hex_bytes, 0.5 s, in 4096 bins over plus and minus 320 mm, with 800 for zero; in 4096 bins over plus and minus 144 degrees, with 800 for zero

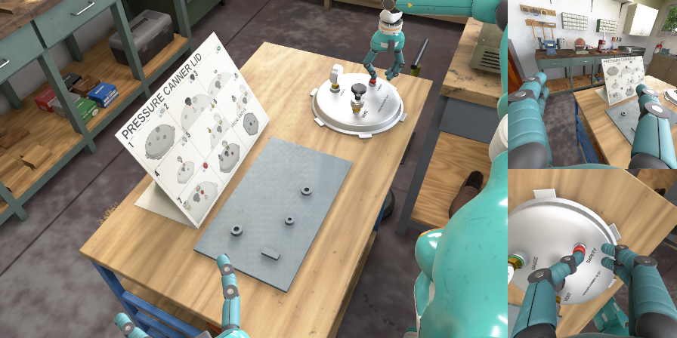R 325 786 1051, 1 100 1, 100 -1 2, 24, tips 0 -21 145, 12 21 147, -12 21 146. L -138 527 250, -56 7 83, 83 -2 56, 126, tips 0 75 145, 12 -74 147, -12 -74 147. Base. Camera 1709, -5 75 66, 100 7 0

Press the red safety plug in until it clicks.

80280082E800800800C9E8007F97FF800800800800800800800800800800800800000800800800800800800800800800800800800
